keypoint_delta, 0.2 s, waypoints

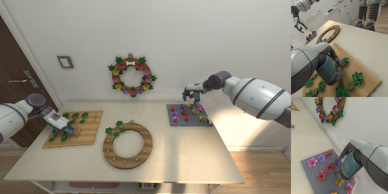R 296 531 625, -1 100 1, -50 -1 87, 34, tips 21 20 153, 22 95 154, 8 54 93. L -492 649 449, 0 100 0, -98 0 19, 7, tips 24 -39 133, 26 -78 135, 8 -54 92. Base. Head 0 38. Camera 669, 0 62 79, 100 0 0

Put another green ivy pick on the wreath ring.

R500500500498500503503500496t500500500i500500500m500501500 L500505500500501500500501500t499499500i500500500m500500500 B500500500
